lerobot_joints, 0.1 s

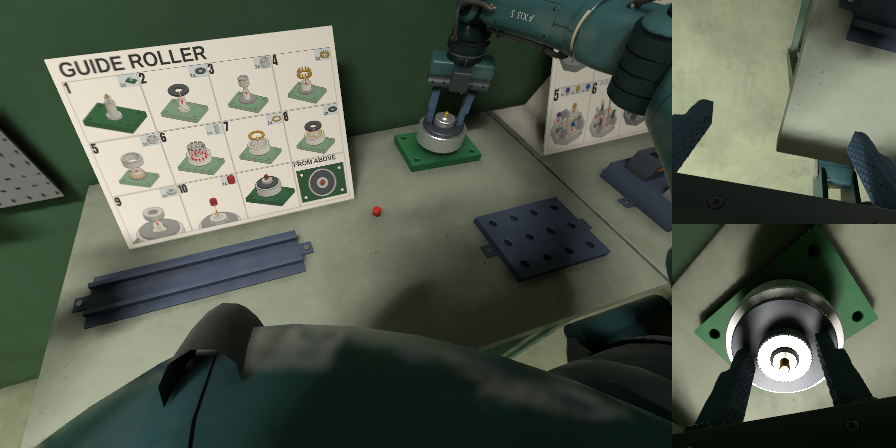R joints 94 41 -106 46 -79 83 -147, 595 -416 88, 0 0 -100, -49 -87 0, 50. L joints 107 91 -99 133 -85 96 -138, 299 353 146, 0 0 -100, 0 -100 0, 110. Torso joints 394. Base. Head -17 52. Camera 101 -22 466, 59 -18 -78, -29 -96 0
{"right_j1.pos": 93.9, "right_j2.pos": 41.0, "right_j3.pos": -105.6, "right_j4.pos": 46.2, "right_j5.pos": -78.6, "right_j6.pos": 82.6, "right_j7.pos": -146.8, "right_grip.pos": 46, "left_j1.pos": 106.6, "left_j2.pos": 90.7, "left_j3.pos": -98.7, "left_j4.pos": 132.9, "left_j5.pos": -84.7, "left_j6.pos": 95.9, "left_j7.pos": -137.6, "left_grip.pos": 100, "t1.pos": 394.4, "forward.pos": 0.0, "left.pos": 0.0, "turn_left.pos": 0.0, "pan.pos": -17.1, "tilt.pos": 51.6}

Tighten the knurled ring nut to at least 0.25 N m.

{"right_j1.pos": 93.9, "right_j2.pos": 41.0, "right_j3.pos": -105.6, "right_j4.pos": 46.1, "right_j5.pos": -78.6, "right_j6.pos": 82.6, "right_j7.pos": -146.7, "right_grip.pos": 33, "left_j1.pos": 106.6, "left_j2.pos": 90.7, "left_j3.pos": -98.7, "left_j4.pos": 132.9, "left_j5.pos": -84.7, "left_j6.pos": 95.9, "left_j7.pos": -137.6, "left_grip.pos": 100, "t1.pos": 394.3, "forward.pos": 0.2, "left.pos": 0.0, "turn_left.pos": 0.0, "pan.pos": -17.1, "tilt.pos": 51.6}
